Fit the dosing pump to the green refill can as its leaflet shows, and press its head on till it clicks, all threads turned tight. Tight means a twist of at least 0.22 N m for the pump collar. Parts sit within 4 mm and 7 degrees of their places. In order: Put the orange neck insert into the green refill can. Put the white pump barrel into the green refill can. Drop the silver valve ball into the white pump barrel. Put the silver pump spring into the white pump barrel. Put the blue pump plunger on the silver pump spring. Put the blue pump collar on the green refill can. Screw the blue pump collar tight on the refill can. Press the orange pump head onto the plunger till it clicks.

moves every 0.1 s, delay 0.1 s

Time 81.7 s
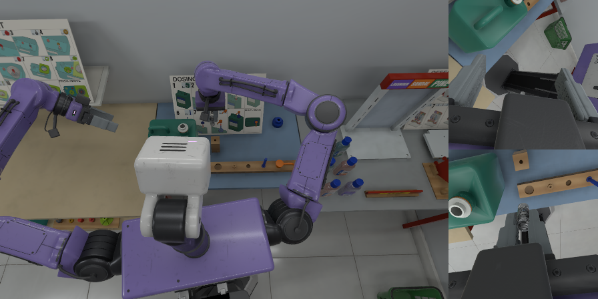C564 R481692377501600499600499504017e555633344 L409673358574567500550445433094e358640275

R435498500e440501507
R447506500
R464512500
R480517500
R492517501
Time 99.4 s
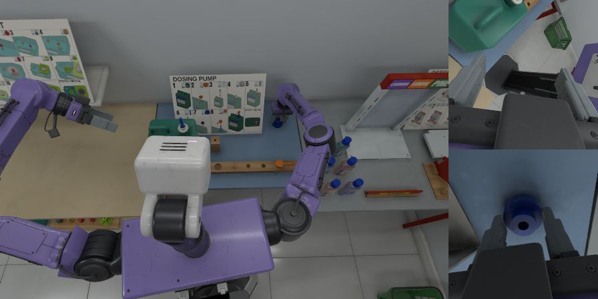C564 R565768423500600500600500505050e576679347 L409673358574567500550445433094e358640274

hold
hold
R500500500500500500460
R500500500500500500460
R500500500500500500462
hold
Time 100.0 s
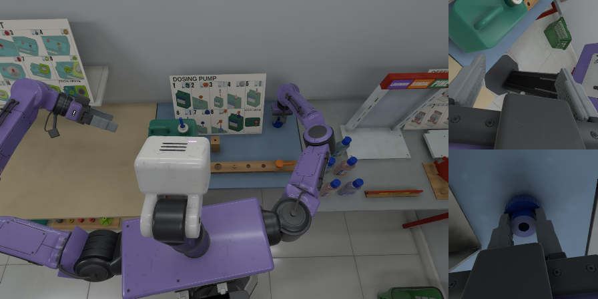C564 R565768423500600500600500505032e576679347 L409673358574567500550445433094e358640274

R500493499
R500482499
R498466498
R496451494
R490444487500488501500e526471484
R485444478500469501500e529474481
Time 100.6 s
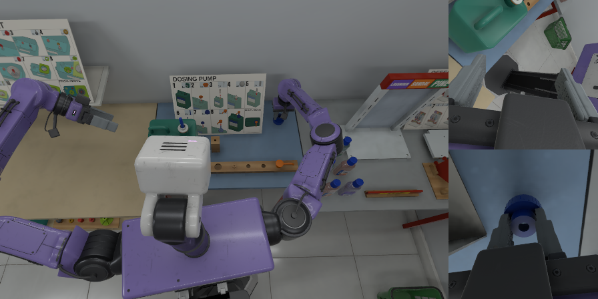C564 R564755422500600501600500506032e581671344 L409673358574567500550445433094e358640274

R480448471500450500500e530479477
R476454466500439500500e528484476
R472457463499434499500e524487477
R469460462499433500500e520491480
R467460464499433499500e514492485
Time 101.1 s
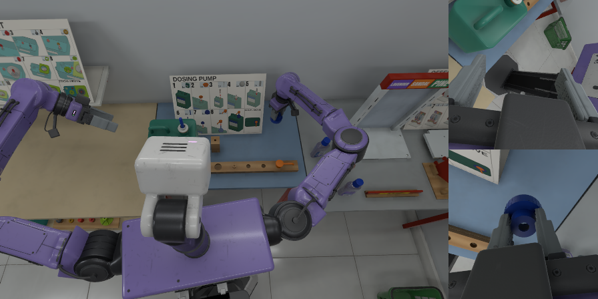C564 R555736409500600501567500574032e593664335 L409673358574567500550445433094e358640275

R464460467499433500500e510492488
R462459471500433500500e503493496
R459459475500432500500
R457459479500432499500
R454460483500432499500
